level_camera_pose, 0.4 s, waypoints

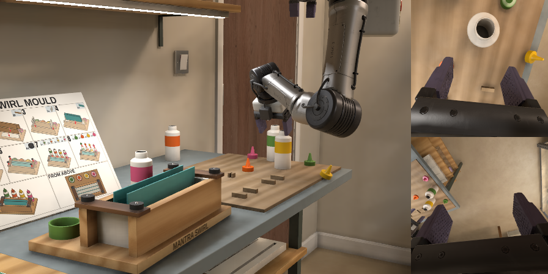R 380 -128 2193, 0 100 0, 73 0 69, 94. L 212 242 1645, 22 91 36, 84 0 -54, 74. Base. Camera 388, 0 16 99, 100 0 0
R595468798500600500573500569094 L553561661522591536584500446074 B500500500

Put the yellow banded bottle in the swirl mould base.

L559565672
